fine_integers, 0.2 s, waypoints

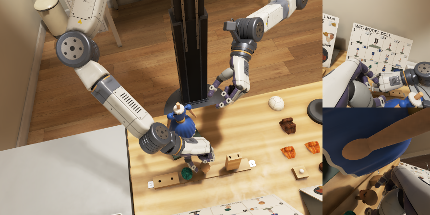R 567 -108 75, 44 18 -88, -35 94 2, 31, tips 15 15 124, 15 78 126, 7 44 74, -10 40 66, -21 39 60. L 450 -40 254, 19 -78 -59, -97 -25 2, 17, tips 15 -24 124, 15 -69 125, 6 -44 74, -10 -40 66, -21 -39 60. Base. Camera 854 -178 861, -57 -3 -82, 16 97 -15
56735,-10849,7461,-4722,26141,1422,3145,1532,1465,12447,1528,7834,12561,652,4386,7400,-973,3997,6607,-2106,3943,5953,44995,-4004,25377,18945,-14514,9476,1704,1536,-2441,12414,1507,-6929,12516,617,-4361,7392,-964,-3985,6587,-2119,-3936,5973,0,0,0

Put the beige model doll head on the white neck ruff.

57107,-10736,6441,-4729,26132,1400,3151,1543,1436,12449,1530,7852,12563,653,4387,7411,-982,4071,6531,-2080,3947,5959,44991,-4010,25394,18937,-14513,9480,1701,1522,-2453,12413,1543,-6971,12516,610,-4369,7397,-967,-3979,6582,-2083,-3942,5915,1,-5,0
